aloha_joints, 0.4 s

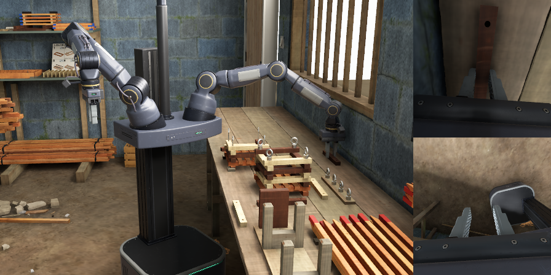R joints -43 -28 -66 113 -46 76 88, 241 -466 283, 0 0 -100, -99 16 0, 38. L joints 38 66 -2 43 -16 59 -62, 531 572 19, 0 0 -100, -50 -87 0, 21. Torso joints 569. Base. Camera 1863 -1065 670, -79 55 -27, 57 82 -1
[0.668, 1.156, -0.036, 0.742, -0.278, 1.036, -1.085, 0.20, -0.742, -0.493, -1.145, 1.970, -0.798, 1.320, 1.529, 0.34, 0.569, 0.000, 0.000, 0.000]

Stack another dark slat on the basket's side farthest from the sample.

[0.659, 1.115, -0.037, 0.778, -0.278, 1.042, -1.080, 0.00, -0.741, -0.494, -1.145, 1.970, -0.798, 1.320, 1.529, 0.34, 0.569, 0.000, 0.000, 0.000]
